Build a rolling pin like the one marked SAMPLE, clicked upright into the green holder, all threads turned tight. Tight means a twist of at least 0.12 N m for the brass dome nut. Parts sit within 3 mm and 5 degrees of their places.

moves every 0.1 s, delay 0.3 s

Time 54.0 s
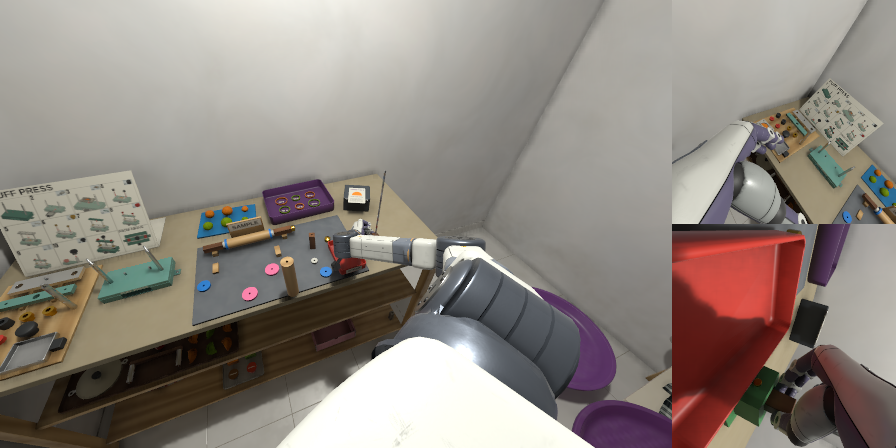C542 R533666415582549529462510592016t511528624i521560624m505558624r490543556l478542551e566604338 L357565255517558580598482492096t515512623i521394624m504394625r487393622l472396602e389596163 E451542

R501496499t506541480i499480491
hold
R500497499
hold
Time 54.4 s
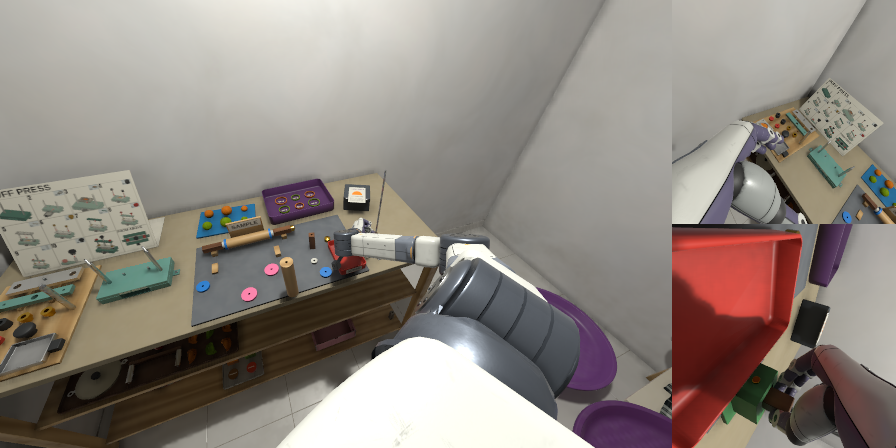C542 R533665413582550528461513591016t514529624i522561625m505559625r490543556l478542551e567602337 L357565255517558580598482492096t515512623i521394624m504394625r487393622l472396602e389596162 E451542

Rt502540480
R500497498
hold
hold
R499496498
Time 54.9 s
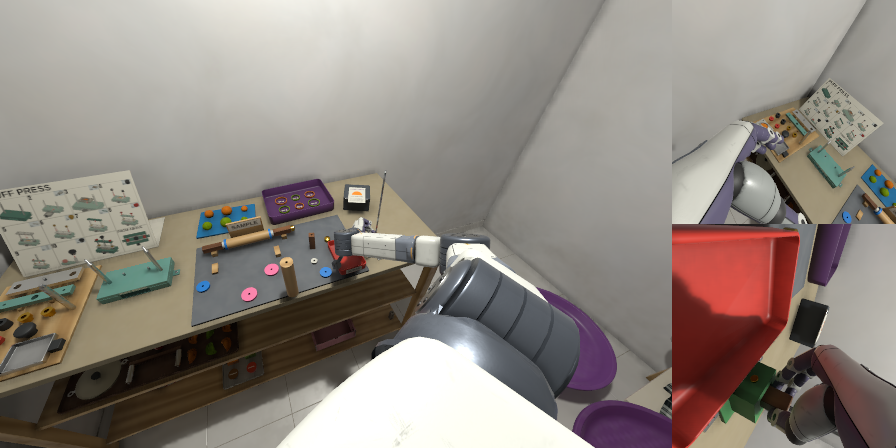C542 R533665413582550528461512591016t516529624i525561625m505559625r490543556l478542551e567602337 L357565255517558580598482492096t515512623i521394624m504394625r487393622l472396602e389596162 E451542

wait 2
Rt500522493i497489497m500490496
Rt500501500i500500501m500499500
Rt500498500i500502500m500502500
R500497499t500496499i501503499m500503499
Rt499491499i500509499m500510499r500499502l500499502
Rt499489500i499514499m500515499r500497503l500498504
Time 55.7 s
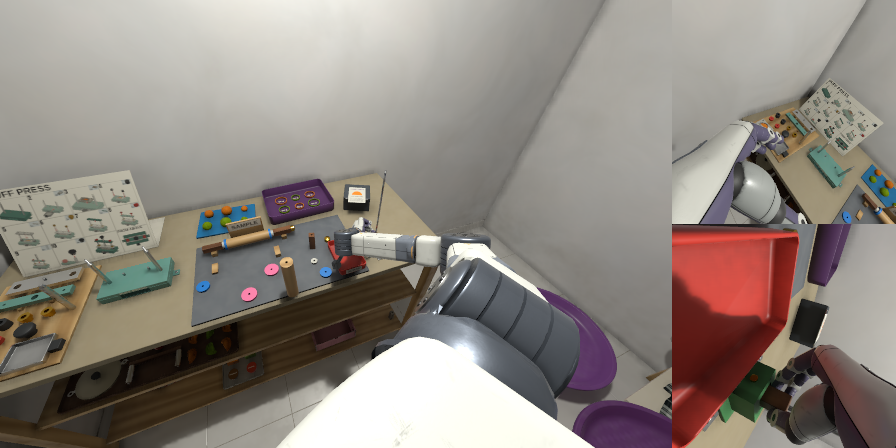C542 R533664413582550528461513591019t516528625i526563626m505561626r490543556l478542551e567602337 L357565255517558580598482492096t515512623i521394624m504394625r487393622l472396602e389596162 E451542

Rt499493500i498509500m501511500r500498506l500499503
Ri498503500r500499503l501498503
Rm501500501r500500502l501498503
Rt500500501r500500502l501499503
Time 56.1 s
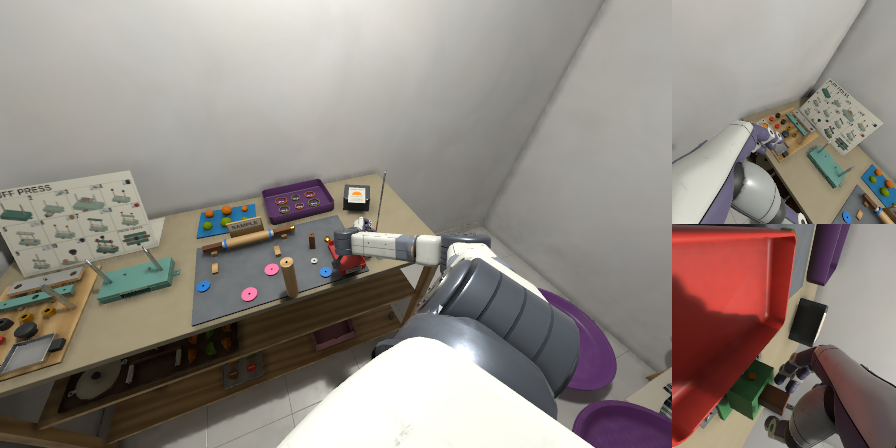C542 R533664413582549528461513591037t515520624i526573625m505571625r490541558l478540553e567602338 L357565255517558580598482492096t515512623i521394624m504394625r487393622l472396602e389596162 E451542

R498500499
R494499498t500501500r500500502
R489497496t500501500r500500502l500500501
R483494494r500500502
R479490493r500500502l500501501
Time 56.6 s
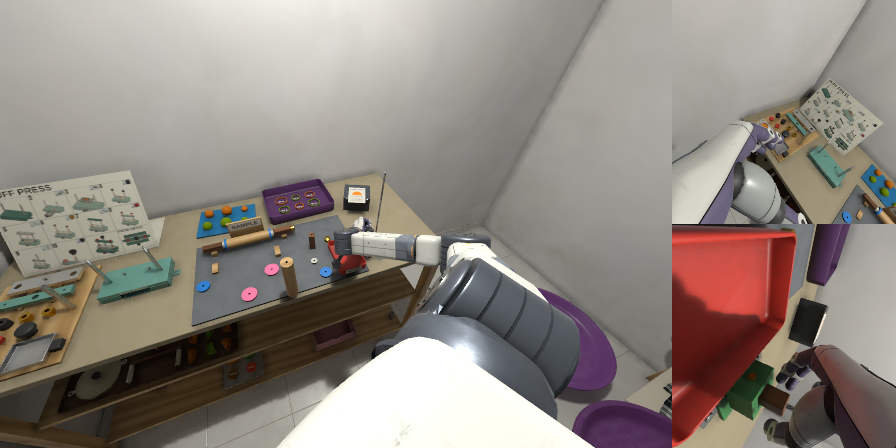C542 R533664413582550528461513591043t515517625i524576625m506575625r490540563l479538558e567602337 L357565255517558580598482492096t515512623i521394624m504394625r487393622l472396602e389596162 E451542

R476484493
R479483493
R484486495
R490492497
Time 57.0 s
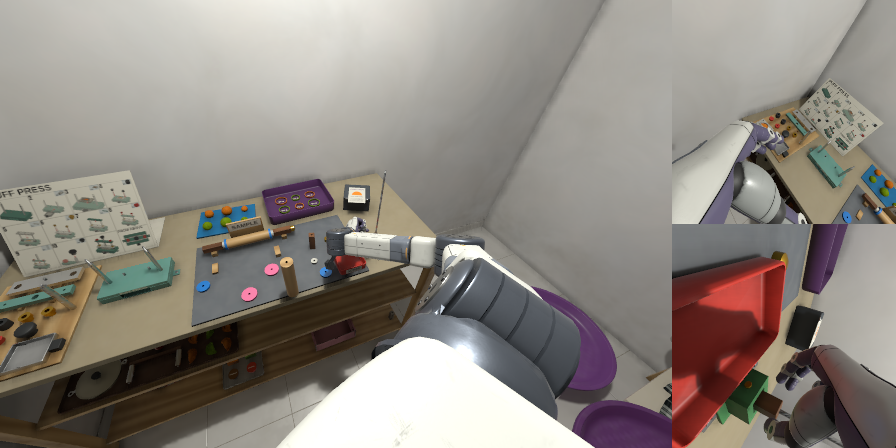C542 R526661411582550528461513591042t515518625i524576625m506575625r490540565l478539559e564604338 L357565255517558580598482492096t515512623i521394624m504394625r487393622l472396602e389596162 E451542

R496496499
hold
hold
hold
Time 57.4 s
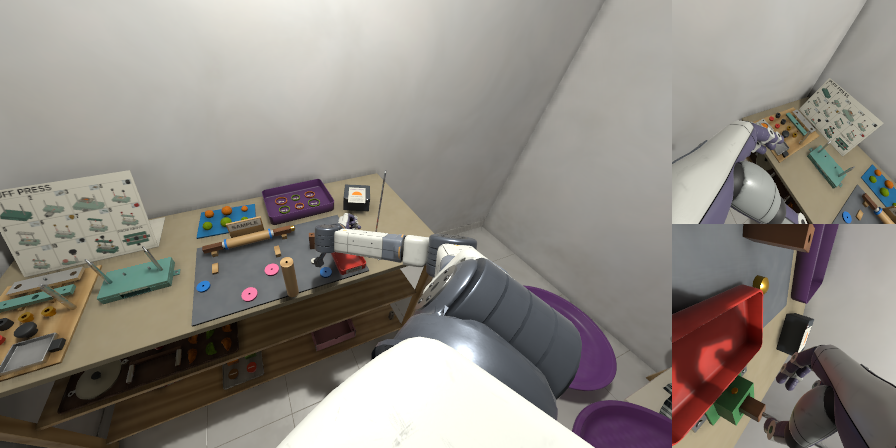C542 R519655409582550528461513591042t515518625i524576625m506575625r490540566l478539559e561605339 L357565255517558580598482492096t515512623i521394624m504394625r487393622l472396602e389596162 E451542

Rt500499500i500501501
Rt500493501i498509502m499490495
Rt500482501i495519501m499477480
Rt500475499i494525498m500471461
Rt500477498i493519497m501481458
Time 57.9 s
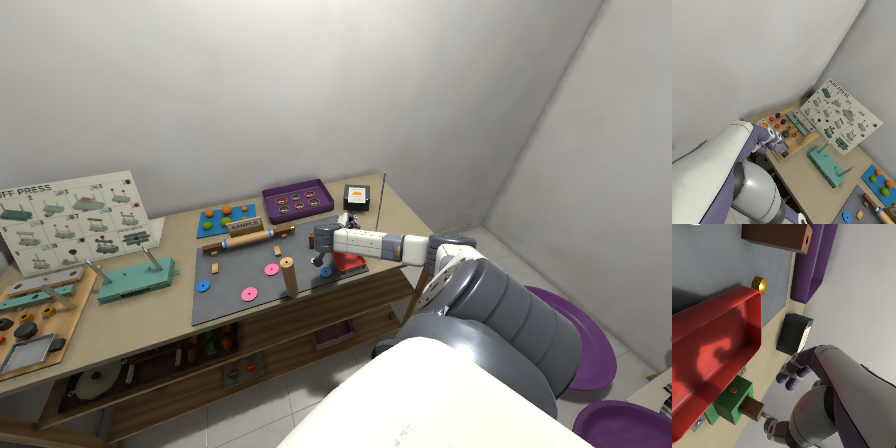C542 R519655408582550528461513591043t515518625i524577626m506575625r490540566l478539559e561605339 L357565255517558580598482492096t515512623i521394624m504394625r487393622l472396602e389596162 E451542

Ri496510497m501494474
Ri498503499m500499490
Rm500500496
hold
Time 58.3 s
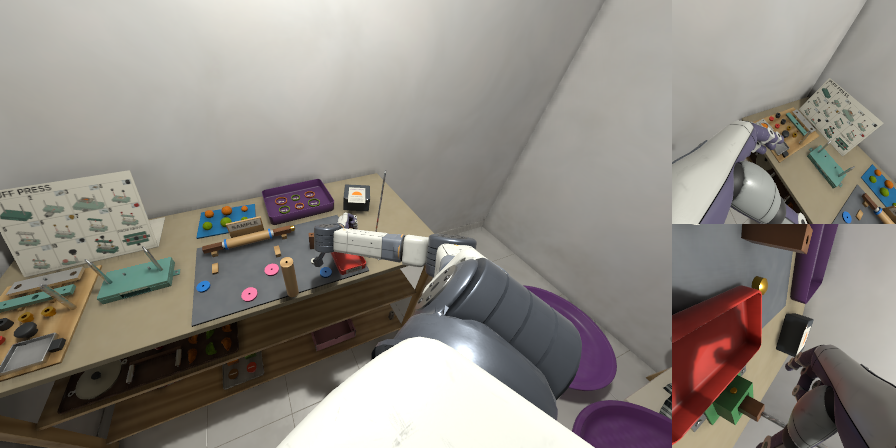C542 R519655408582549528461513591068t515491624i516604624m506544581r490540566l478539559e561605339 L357565255517558580598482492096t515512623i521394624m504394625r487393622l472396602e389596162 E451542

hold
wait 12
R497497499500500502500t500508502i500496502
R492492499499501505500t500517501i500489502
R486485498498502510500t500517497i500487501
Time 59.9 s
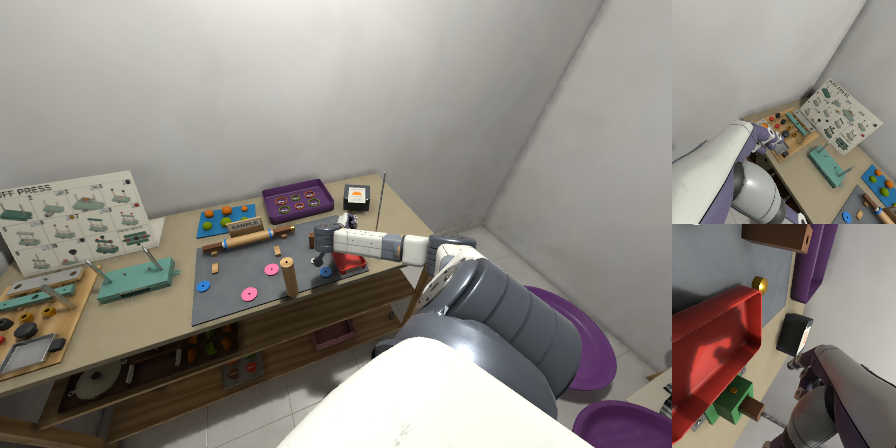C542 R519655408582549528461513591072t515488623i515606624m506544574r490540566l478539559e561605339 L357565255517558580598482492096t515512623i521394624m504394625r487393622l472396602e389596162 E451542

R481479496497502514500t500512493i500487495
R477475496496503517500t501511486i500489490
R475474496496504518500t501509486i501488483e497494505
R474473495496504519500t501511490i501490487e496495505
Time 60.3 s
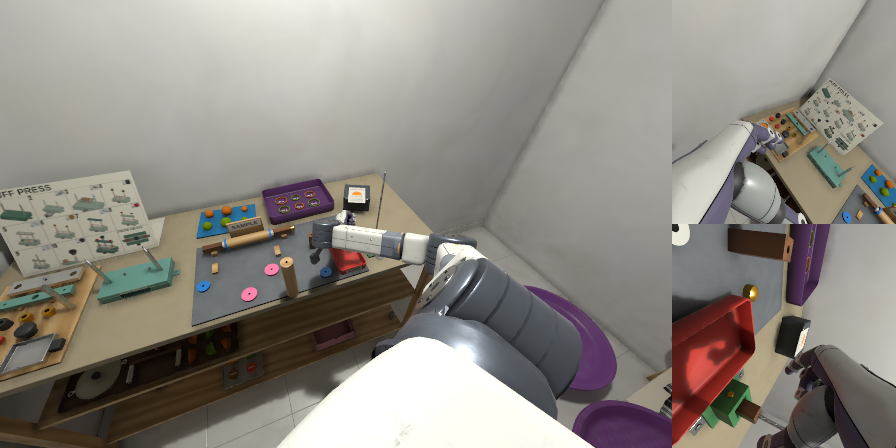C542 R516652408578556526462511592051t515503624i515594626m506544574r490540566l478539559e561604339 L357565255517558580598482492096t515512623i521394624m504394625r487393622l472396602e389596162 E451542

R475474495496503519500t500504495i501490493
R475479495496503519500t500503499i500497499
R476483496496504518500t500502499i500498499
R475489496495504519500t500510498i501492497m500500498r500500498l501500499
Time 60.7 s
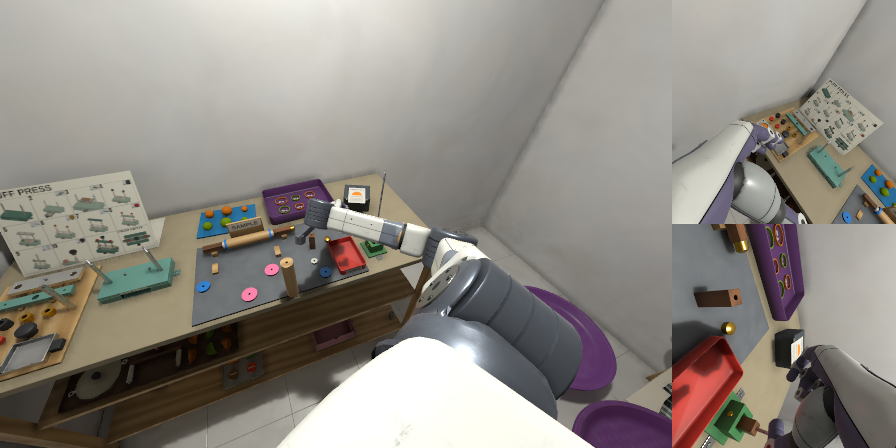C542 R505642406562576519464506593029t516517608i516577609m506544574r490540566l478539559e560602341 L357565255517558580598482492096t515512623i521394624m504394625r487393622l472396602e389596162 E451542

R476494496495503519500t500502499i500497499m500499500r500500501l501500500
R476500495496503518500t501508498i502491497m500500498r500500499l500500499
R476505495496504518500t500498501i499503502m500500501r500500501l500500501
R476511495496504519500t500498501i499504502
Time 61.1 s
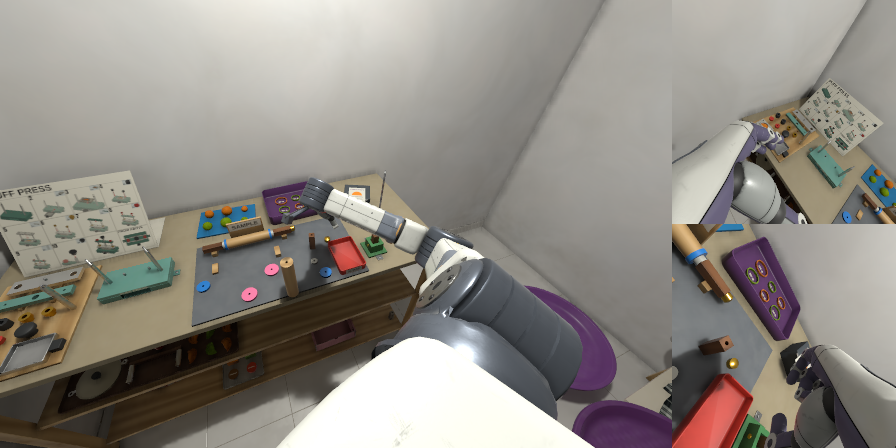C542 R493635403539591511467503595020t516522606i517571606m506544574r490540565l479539559e557604341 L357565255517558580598482492096t515512623i521394624m504394625r487393622l472396602e389596162 E451542

R475516495496503519500
R476521496496503519500
R476526495496504519500
R476532495497504519500
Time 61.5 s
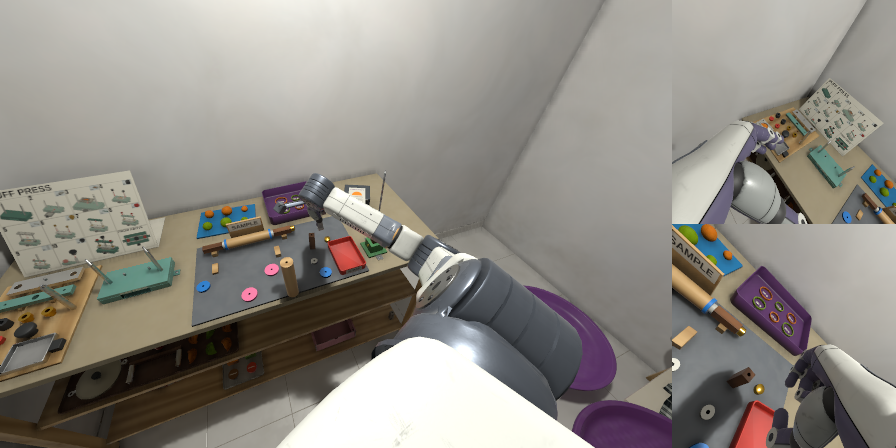C542 R483636401516599504471501596016t517525605i517568607m506544573r490540566l479539559e554609338 L357565255517558580598482492096t515512623i521394624m504394625r487393622l472396602e389596162 E451542

R476536495497503519500
R476538495496503518500
R476537495496504518500
R478534495497504517500
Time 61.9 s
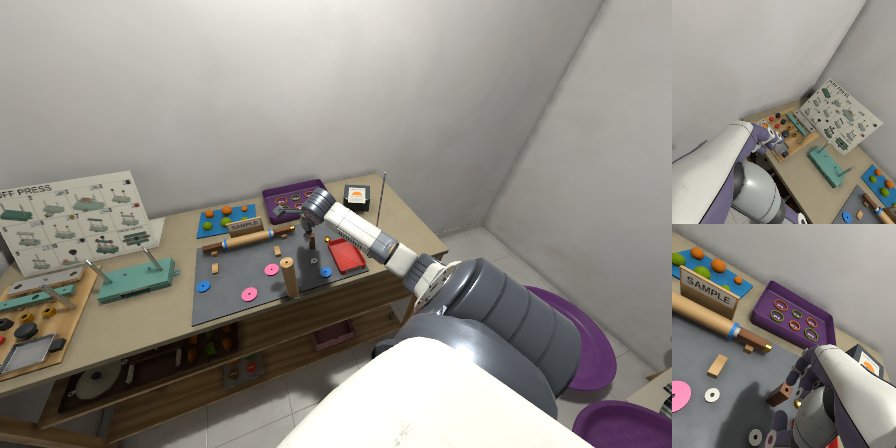C542 R470648398485599497477499597019t516523606i517571608m506544574r490540566l479539560e551618330 L357565255517558580598482492096t515512623i521394624m504394625r487393622l472396602e389596162 E451542

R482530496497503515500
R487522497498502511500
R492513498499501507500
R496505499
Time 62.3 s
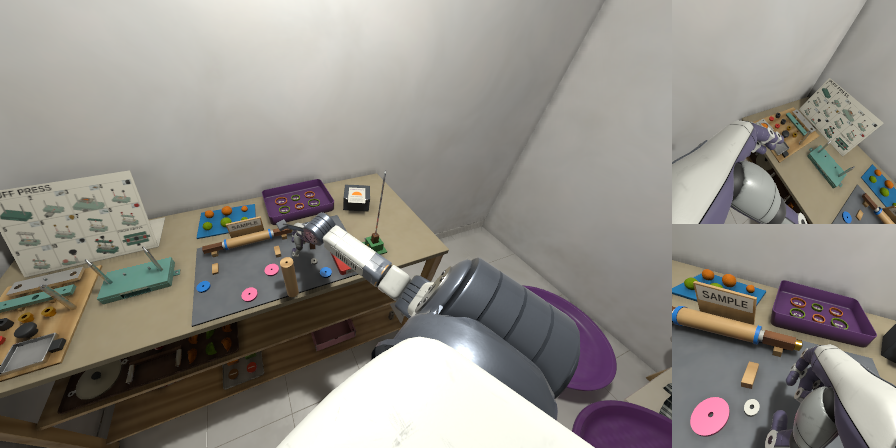C542 R459663396459591493482500598020t516523606i517571608m506544574r490540566l479539560e546626321 L357565255517558580598482492096t515512623i521394624m504394625r487393622l472396602e389596162 E451542

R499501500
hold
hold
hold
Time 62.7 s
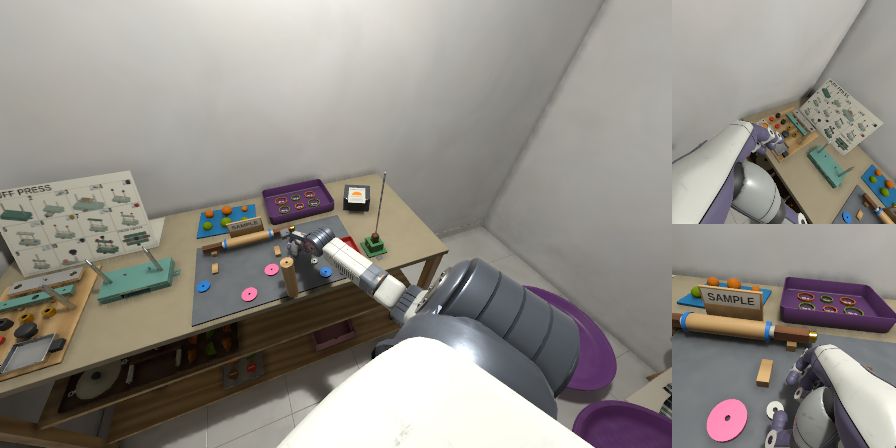C542 R454669395449586491484500599020t516523606i517571608m506544574r490540566l479539560e544628318 L357565255517558580598482492096t515512623i521394624m504394625r487393622l472396602e389596162 E451542

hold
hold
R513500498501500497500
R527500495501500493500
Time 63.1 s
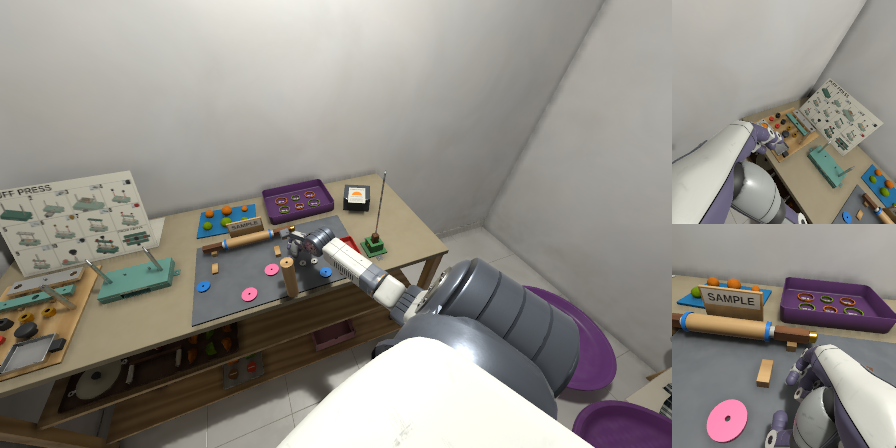C542 R454669395449586492484500599020t516523606i517571608m506544574r490540566l479539560e544628318 L357565255517558580598482492096t515512623i521394624m504394625r487393622l472396602e389596162 E451542

R540500493501500491500
R544499492501500492500e537492495
R530500495501500495500
R510500498
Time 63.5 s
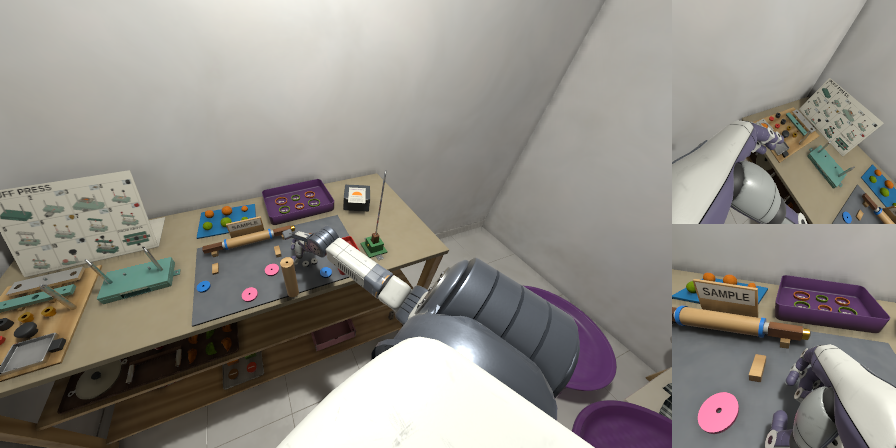C542 R460670394453588493484500599020t516523606i517571608m506544574r490540566l479539560e548628317 L357565255517558580598482492096t515512623i521394624m504394625r487393622l472396602e389596162 E451542

hold
hold
R499501500500502499500
R499501500500505499500
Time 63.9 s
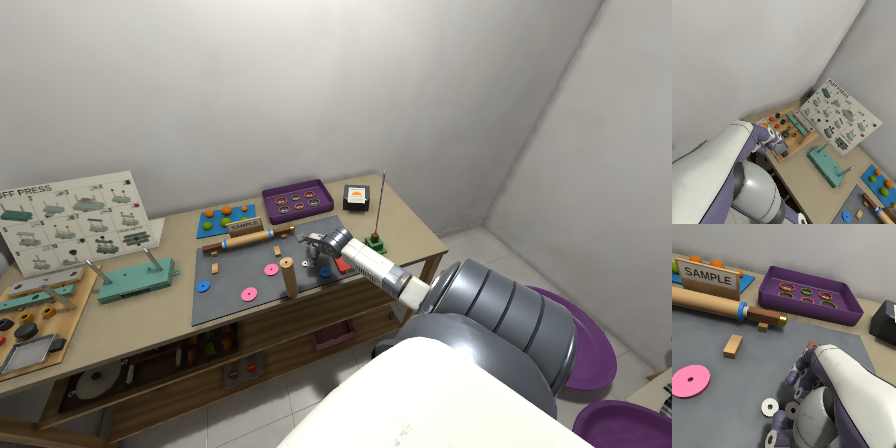C542 R472669392460591494484500599020t516523606i517571608m506544574r490540566l479539560e557626315 L357565255517558580598482492096t515512623i521394624m504394625r487393622l472396602e389596162 E451542

R497502499500509498500
R495503498500512496500
R494504498500515495500
R494506498500516495500
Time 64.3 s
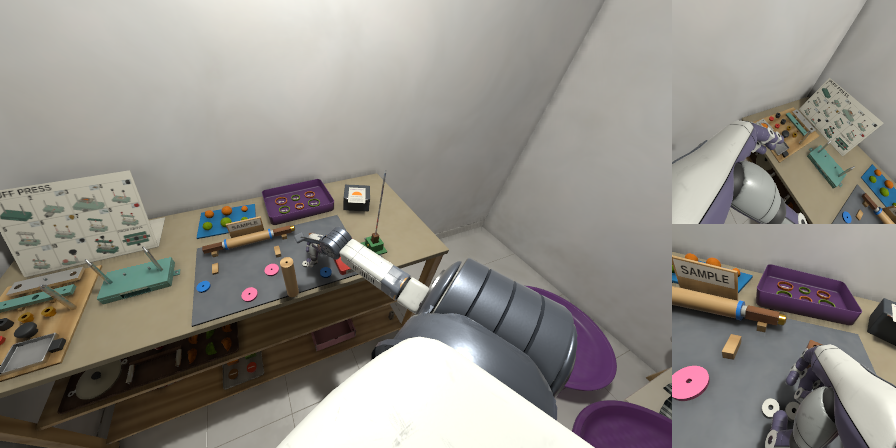C542 R472670392461592495487500599020t516523606i517571608m506544574r490540566l479539560e556627315 L357565255517558580598482492096t515512623i521394624m504394625r487393622l472396602e389596162 E451542

R495507499500514496500
R496509499500510497500
R498512499500506498500
R499514499500503499500
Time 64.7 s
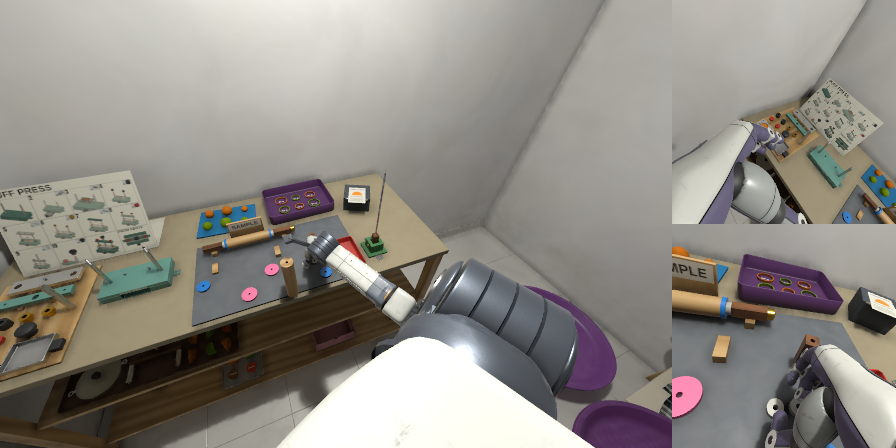C542 R470672392466594503508500600020t516523606i517571608m506544574r490540566l479539560e547632310 L357565255517558580598482492096t515512623i521394624m504394625r487393622l472396602e389596162 E451542

R500513500
R500511500
R500509500
R500505500
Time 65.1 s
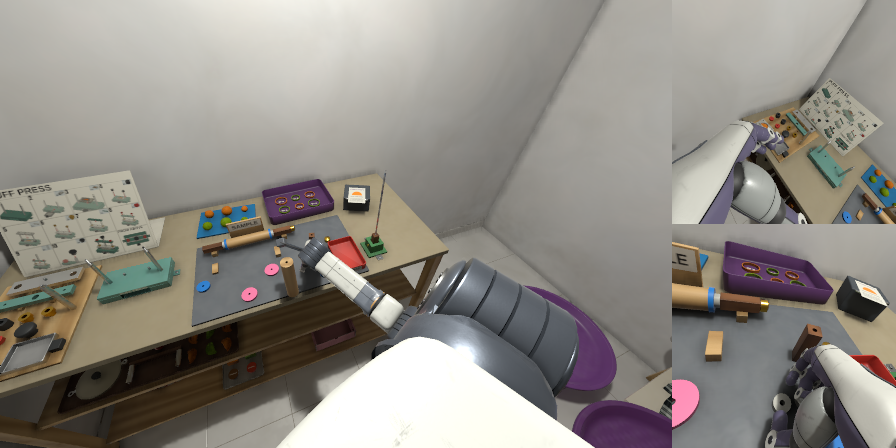C542 R469676391469595506519500598020t516523606i517571608m506544574r490540566l479539560e541634307 L357565255517558580598482492096t515512623i521394624m504394625r487393622l472396602e389596162 E451542

R500502500
hold
Rt501504500i501495500
hold
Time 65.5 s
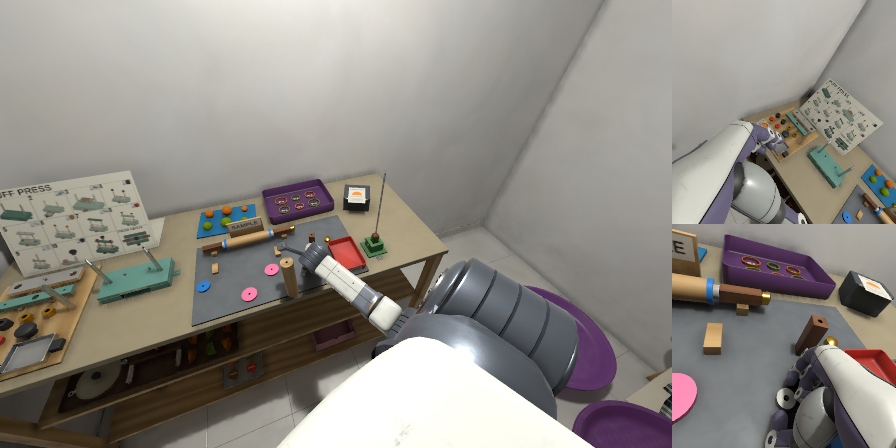C542 R469680392469595506519500598020t516523606i517571608m506544574r490540566l479539560e540634307 L357565255517558580598482492096t515512623i521394624m504394625r487393622l472396602e389596162 E451542

Rt501504500i501495500
Ri500495500
Rt500502500i500495500
Rt500502500i500495500
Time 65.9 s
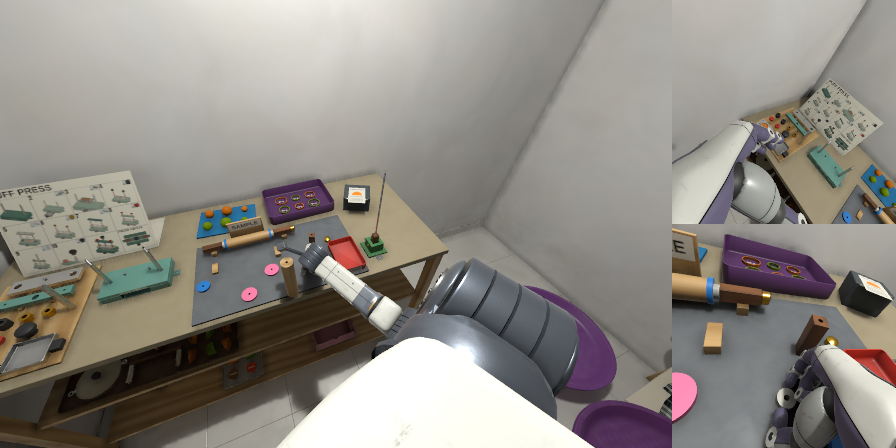C542 R469680392469595506519500598015t517526606i517567608m506544574r490540566l479539560e540634307 L357565255517558580598482492096t515512623i521394624m504394625r487393622l472396602e389596162 E451542

Rt499500499i500499499l500500499
Rt500501499i500498498m500500497r500500497l500500497
hold
Rt501504499i501496499m500500497r500500497l501500497
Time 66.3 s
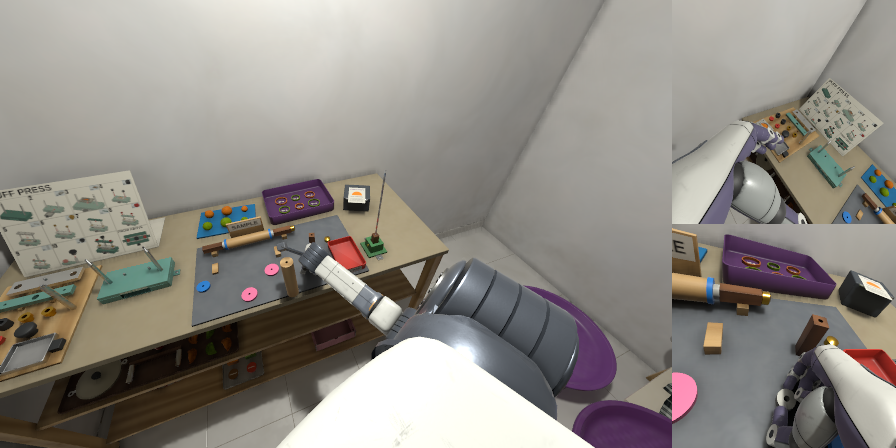C542 R469680392469595506519500598011t517528606i518563608m506544574r490540566l479539560e540634307 L357565255517558580598482492096t515512623i521394624m504394625r487393622l472396602e389596162 E451542

Rm500500497r500500497l501501498
Rm500500497r500500497l501501498
Rm500500497r500500497l500500498
R500497500i500495498m500500497r500501498l500500498
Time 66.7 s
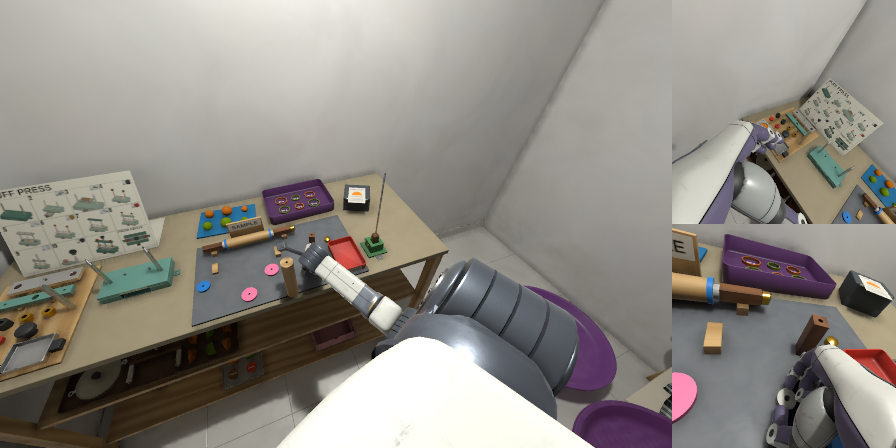C542 R469680392469595506519500598010t518529606i518563608m506544571r490540563l479539556e540634307 L357565255517558580598482492096t515512623i521394624m504394625r487393622l472396602e389596162 E451542

R500490500
R503481500e506497505
R508472499500501500500t499502499m500501499r499501499l500501499e511497505
R516465496499502500500e515497502
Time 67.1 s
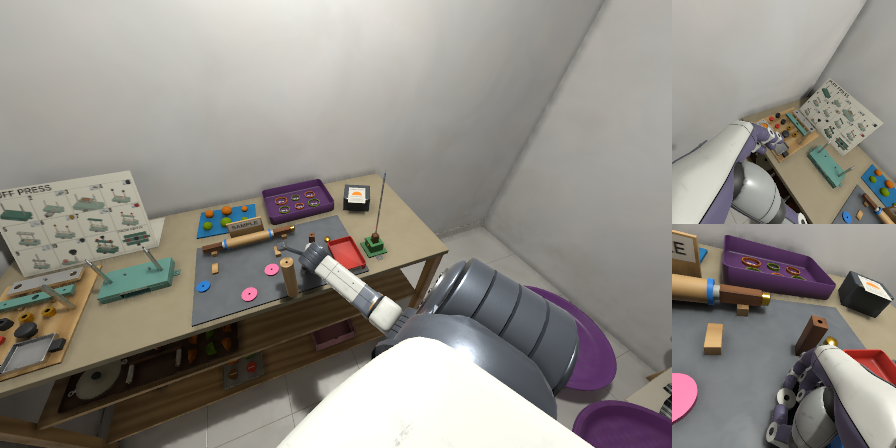C542 R469679391469595506519500598010t518529606i518564608m506544566r490541559l479540554e540634307 L357565255517558580598482492096t515512623i521394624m504394625r487393622l472396602e389596162 E451542

R523461494499503500500e518497500
R528457494500504500500i501494498m500500499r500501499e521495500
R530457493500504500500t499503498i501494497l500500499e522495501
R531456493500504500500m500500498r500501498e521494502
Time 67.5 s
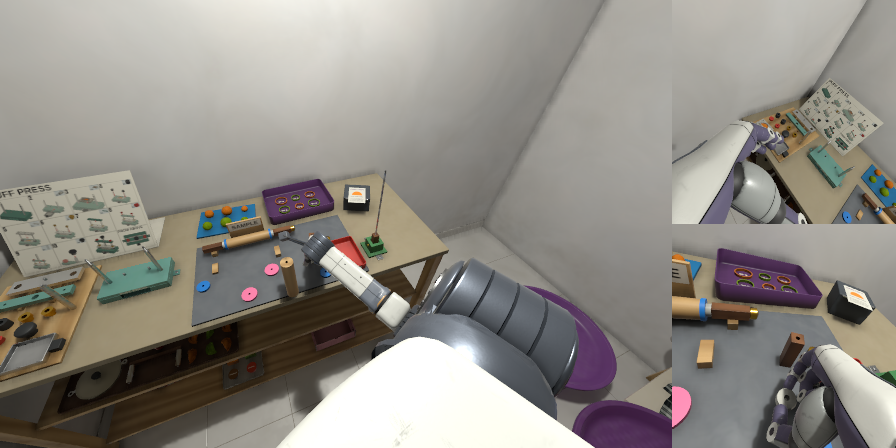C542 R474666390470595506521500598010t518529606i518564608m506545565r490542558l478541553e545633308 L357565255517558580598482492096t515512623i521394624m504394625r487393622l472396602e389596162 E451542

R532456493500504500500t500503498
R532455493499504499500l500501499
R532456493499504499500
R532456494500504500500
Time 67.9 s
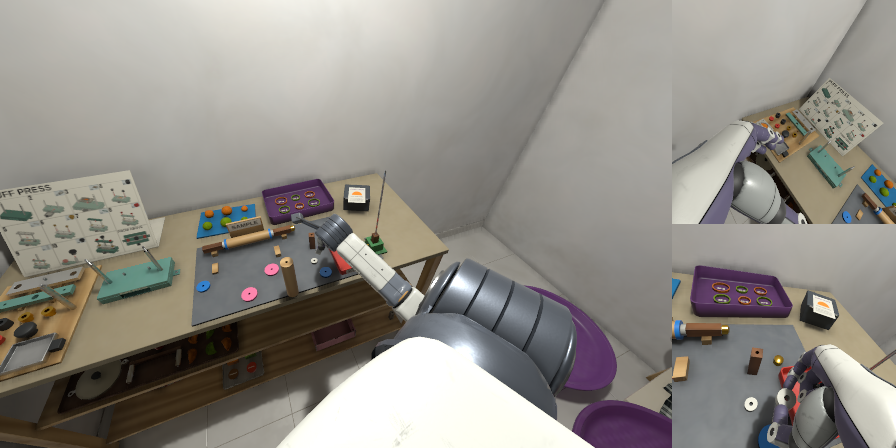C542 R487647388470595509527500596010t518529606i518564608m506545564r490543557l478541552e554631308 L357565255517558580598482492096t515512623i521394624m504394625r487393622l472396602e389596162 E451542

R532456494500504500500
R531457497499504500500e511488513
R530458502499504500500e509486518
R528460508500504500500e507485521
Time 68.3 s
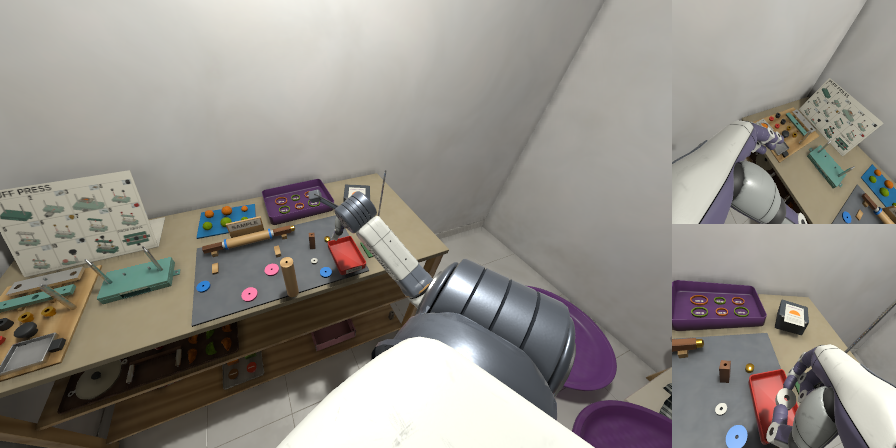C542 R501629385471595510532500595010t518529606i518564608m506545563r490543556l478542551e560628310 L357565255517558580598482492096t515512623i521394624m504394625r487393622l472396602e389596162 E451542

R526462513500503499500t499501499i501495498
R525463520500502499500m500500501r500500501l501499501
R524466526500502500500i501496498m500500503r500499502l501499502
R522469532500502500500t499501499m500499503r500499503l501499503
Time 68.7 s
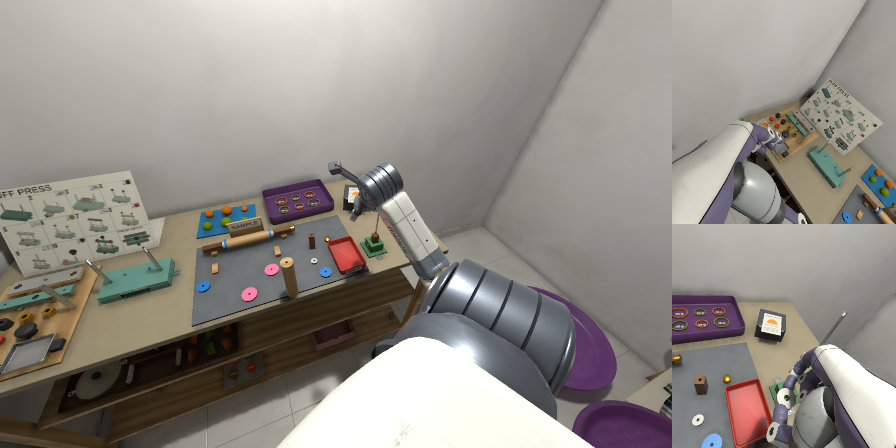C542 R513611386471595512538500593010t518529606i518564608m506545563r490543556l478542551e564623316 L357565255517558580598482492096t515512623i521394624m504394625r487393622l472396602e389596162 E451542

R521471537500502500500m500499503
R524475536
R528483531
R530491522
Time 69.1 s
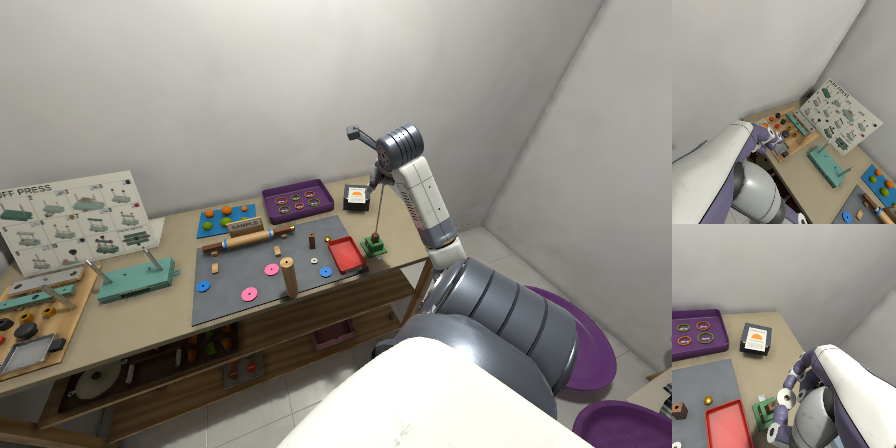C542 R523597398472595512540500591010t517529606i518564608m506544566r490542559l479541553e565614327 L357565255517558580598482492096t515512623i521394624m504394625r487393622l472396602e389596162 E451542

R527498513t500502499i501495498
R519501506m500501499r500500499
R509501502l500500499
Rm500500498
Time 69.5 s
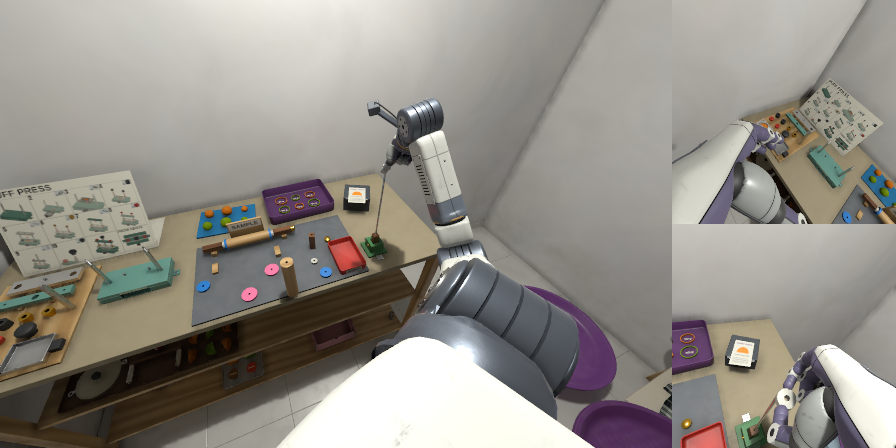C542 R535590410472595512541501591010t517529606i518564608m506544567r490542560l479541554e567606334 L357565255517558580598482492096t515512623i521394624m504394625r487393622l472396602e389596162 E451542

R499500500t500501499i500496498m500499500
R499500500500501500500r500500501l501500501
Rm500500502
hold
